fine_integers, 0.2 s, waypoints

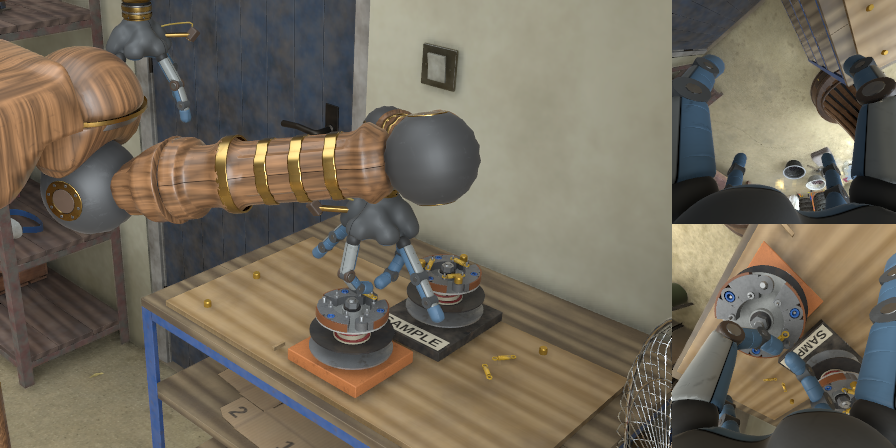R 511 -443 139, -5 2 -100, 95 -30 -5, 11, tips 0 -15 162, 144 0 160, 0 15 163, -144 0 159. L 665 186 312, 0 0 -100, 0 -100 0, 195, tips 0 110 179, 110 0 179, 0 -110 179, -110 0 179. Camera -689 -1043 900, 79 44 -43, 50 -87 2
51093,-44320,13921,-25012,-18274,521,1066,0,-1508,16219,14355,34,15982,30,1518,16270,-14401,-13,15946,66504,18639,31221,-31388,-7,38,19540,0,10976,17883,10982,0,17879,-1,-10983,17879,-10984,-1,17878

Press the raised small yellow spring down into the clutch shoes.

50955,-44228,13235,-25036,-18286,412,1137,0,-1608,16319,14534,35,15798,29,1504,16241,-14530,-14,15768,66435,18668,31251,-31399,-6,29,19540,0,10978,17881,10984,0,17878,-1,-10986,17877,-10984,-1,17878
